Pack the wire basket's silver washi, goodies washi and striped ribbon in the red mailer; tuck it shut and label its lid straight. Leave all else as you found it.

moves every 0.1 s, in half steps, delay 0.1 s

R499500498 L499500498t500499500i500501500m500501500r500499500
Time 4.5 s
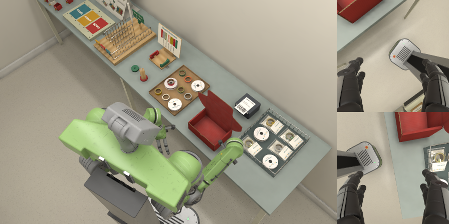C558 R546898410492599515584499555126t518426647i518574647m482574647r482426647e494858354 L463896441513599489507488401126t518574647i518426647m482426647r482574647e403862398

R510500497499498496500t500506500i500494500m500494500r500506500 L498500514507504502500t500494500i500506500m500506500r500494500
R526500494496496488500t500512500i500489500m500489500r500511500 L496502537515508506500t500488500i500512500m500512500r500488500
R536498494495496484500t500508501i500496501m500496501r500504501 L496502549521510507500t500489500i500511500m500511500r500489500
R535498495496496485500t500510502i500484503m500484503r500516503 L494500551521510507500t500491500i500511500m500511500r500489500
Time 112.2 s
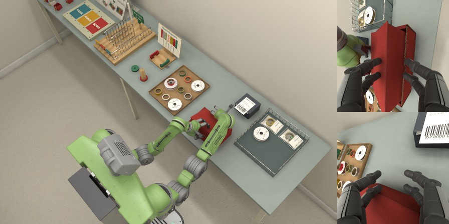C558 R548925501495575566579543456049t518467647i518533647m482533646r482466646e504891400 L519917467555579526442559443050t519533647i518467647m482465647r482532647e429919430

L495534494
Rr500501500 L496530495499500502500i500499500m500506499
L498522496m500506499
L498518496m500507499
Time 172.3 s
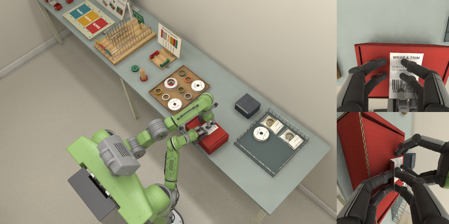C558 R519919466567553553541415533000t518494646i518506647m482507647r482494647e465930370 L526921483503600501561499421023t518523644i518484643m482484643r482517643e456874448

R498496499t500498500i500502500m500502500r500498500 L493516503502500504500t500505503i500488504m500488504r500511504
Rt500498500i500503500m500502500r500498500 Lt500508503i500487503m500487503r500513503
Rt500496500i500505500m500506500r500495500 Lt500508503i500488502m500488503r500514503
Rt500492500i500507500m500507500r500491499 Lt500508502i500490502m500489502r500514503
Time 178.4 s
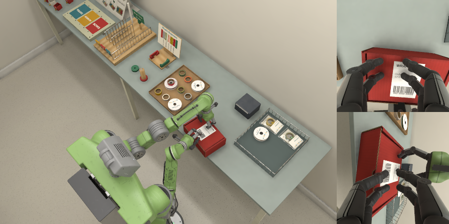C558 R509914458554552566533414540016t519484647i518516647m482515647r482485647e463931359 L525920484503600502561500421040t519527646i518471647m482472647r482527646e457876449

R481506486498518503500 L497502498t500496500i500505500m500505500r500496500
R474508479498524503500 L497486498t500496500i500505500r500495500
R468516469498530503500 L497472498496498495500t500496500i500505500m500505500r500495500e493490503
R466524465496532502500 L496464495489494487500t500496500i500505500m500505500r500502500e489496509
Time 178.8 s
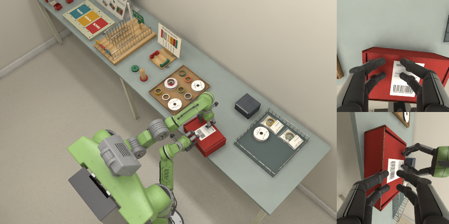C558 R504916453563554555541416535016t519484647i518516647m482515647r482485647e461930359 L526918484504600500562498421028t519521646i518478647m482477647r482522646e456874449

R475540470497526500500e494496498 L493474493483490483500t500496500i500505500m500505500r500503500e482508514
R488556479499516502500 L492488494478488479500t500496500i500505500m500505500
R498564486 L494498495475488480500t500496500i500505500m500505500
R505566489 L494498495475488480500t500496500i500505500m500505500
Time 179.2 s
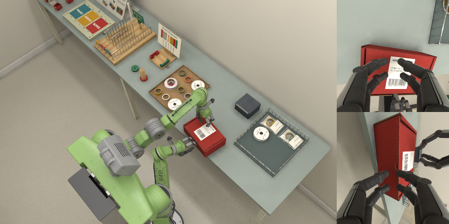C558 R501927448569556546546417530016t519484647i518516647m482515647r482485647e460932353 L525914482519597486566477428017t519516646i518484647m482483647r482525646e450877452

R512550494 L495496494476488478500t500496500i500505500m500505500
R518528503 L495496494478488479500t500496500i500505500m500505500
R519510511500498500500 L494498495482490484500t500496500i500505500m500505500
R521502512500496500500 L495500496487494488500t500496500i500506500m500505500
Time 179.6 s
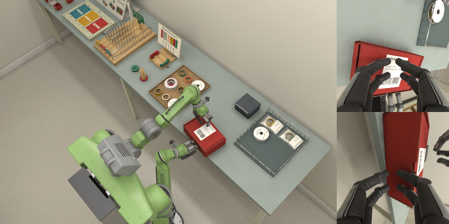C558 R505935449569556546546417531016t519484647i518516647m482515647r482485647e460934351 L524913481534590474567457440006t519511646i518489647m482489647r482525646e444881454

R521500512500494500500 L497500498493498493500t500496500i500506500m500505500
R521500512500492500500 Lt500496500i500505500m500505500
R521500512500492500500 Lt500496500m500504500
R521500512500492500500 Lt500497499i500506497m500505498r500494499
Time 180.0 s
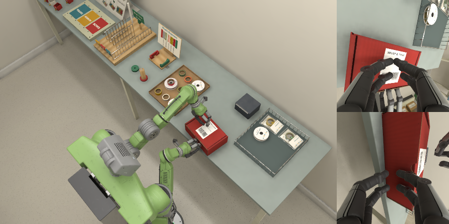C558 R510935452566556550545417533015t519484647i518516647m482515646r482485647e461934352 L524913480538588471566453442000t519507647i518494648m482494647r482525646e442882454

R521498512500492500500 Lt500499500i500502499m500501500r500499500
R519498511501492498500 Lt500497500i500502499r500496500
R519498511501494498500 Lr500496501
R517498510500494500500
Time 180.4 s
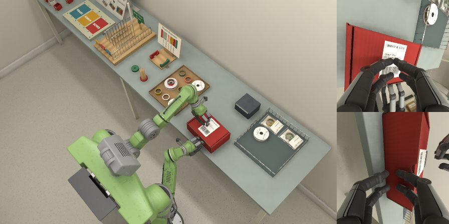C558 R514935455564555553543417535015t519484647i518516647m482515646r482485647e462934353 L524913480537588471566453442000t519506648i518493647m482496647r482521647e442882454

R513498509500494500500 Lr500495500
R510500507500496500500 Lr500494500
Lr500494500
R501498498 Lr500494500
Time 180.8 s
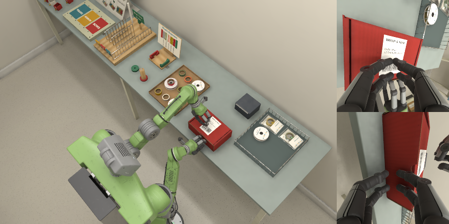C558 R516935457562556555542417537015t519484647i518516647m482515646r482485647e463934355 L524913480537588471566453442000t519506648i518493648m482495647r482515647e442882454

Lr500494500
Lr500494500
Lr500494500
R498500499 Lm500502499r500498499
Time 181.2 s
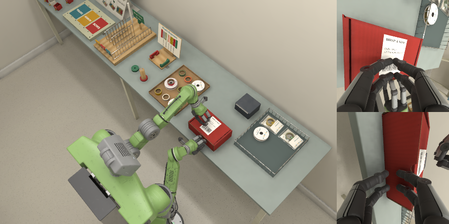C558 R517935457562556555542417537015t519484647i518516647m482515646r482485647e463934355 L524913480537588471566453442000t519506648i518493648m482495647r482508648e442882454

Lt500495498i500507498m500505498r500496498
hold
Li500507497m500505498r500496498
Lt500496498i500506497m500504498
hold
Li500507497
Lm500505498r500495498
hold
Lt500496498
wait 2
R497498498m500501500r500499500 L500500497
R493492490t500494500i500506500m500507500r500493500 L497508493i500506497
R488484482t500489500i500512500m500512500r500488500 L497518488500502500500t500497498
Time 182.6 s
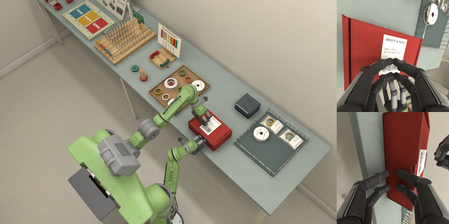C558 R516934456562556555542417537018t519483647i518517647m482517646r482483647e462934354 L524914480537588471566453442000t519505647i518493647m482496646r482509647e442883454

R485474472t500484500i500516500m500516500r500484500e497504488 L496530485500504500500e500506497
R487466463503500502500t500483500i500518500m500518500r500482500 L498536486500504500500
R506452457507500507500t500483500i500518500m500518500r500482500 L504530484
R531440453509500514500t500483500i500518500m500518500r500482500 L514522478
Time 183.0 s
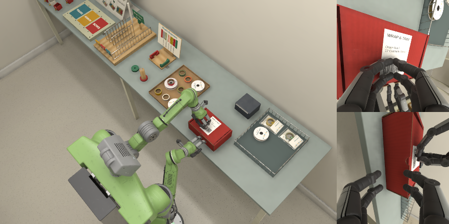C558 R515927449561556557544417535059t519462647i518537647m482537647r482463647e462934350 L524921477537588470565453440000t519506647i518494646m482496646r482509647e441885452

R549436452514502518500t500484500i500517500m500517500r500483500 L523516468i500504498
R558434453516502519500 L532514462t500496498m500504498
R562436456515502521500i500506499 L539512476t500496498i500502499r500495498
R563436457516502522500 L544512497t500497498
